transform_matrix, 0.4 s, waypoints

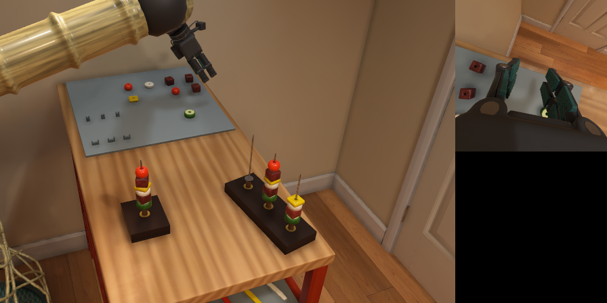R 853 212 115, 51 -1 -86, 0 -100 0, 52. Base. Camera 305 -1060 803, 37 72 -59, 90 -42 5
matrix: 0.861 -0.004 0.509 0.853 -0.001 -1.000 -0.006 0.212 0.509 0.004 -0.861 0.115; gripper: 0.052
base: 0.000 0.000 0.000

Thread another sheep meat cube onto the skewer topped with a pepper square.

matrix: 0.857 -0.015 0.514 0.861 -0.015 -1.000 -0.005 0.275 0.514 -0.003 -0.858 0.077
